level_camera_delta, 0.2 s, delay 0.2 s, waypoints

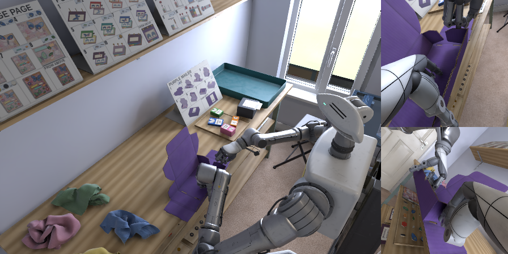R 142 1134 1104, -52 84 -14, -71 -52 -48, 0, tips 22 48 87, 19 49 134, 7 47 80, -10 43 72. L 73 1147 945, 14 98 -12, 25 -16 -96, 74, tips 9 11 133, 17 -112 134, 7 -47 80, -10 -43 71. Base. Camera 1172, -1 62 78, 100 1 0

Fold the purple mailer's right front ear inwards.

R486502448493495482500t500500501i499503501m500500501r500500500 L503510496495501497484t500497501i504514503m500500500r500500500 B500500500
